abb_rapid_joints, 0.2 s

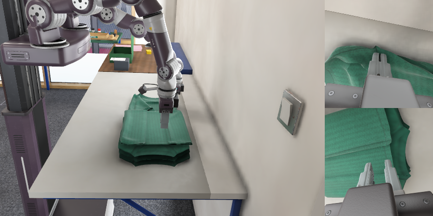R joints 14 72 -8 96 17 22 -29, 482 -265 145, -1 11 -99, -1 -99 -11, 24. L joints 2 101 0 39 0 40 -3, 571 210 20, 0 0 -100, -1 -100 0, 2. Torso joints 899. Base. Camera 406 -1199 632, 6 91 -41, 100 -5 5
T_ROB_R: MoveAbsJ [13.5,71.6,-7.8,96.5,16.8,22.2,-28.6], vmax, fine, tool0;
T_ROB_R: g_MoveTo 24.4;
T_ROB_L: MoveAbsJ [2.4,101.2,-0.4,38.7,0.0,40.2,-2.8], vmax, fine, tool0;
T_ROB_L: g_MoveTo 2.1;
Set_torso [899.2];
Set_base [0.0,0.0,0.0];

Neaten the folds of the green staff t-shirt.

T_ROB_L: MoveAbsJ [2.5,99.8,0.3,40.2,0.0,39.4,-3.0], vmax, fine, tool0;
T_ROB_L: g_MoveTo 3.0;
Set_base [0.1,-0.2,0.0];
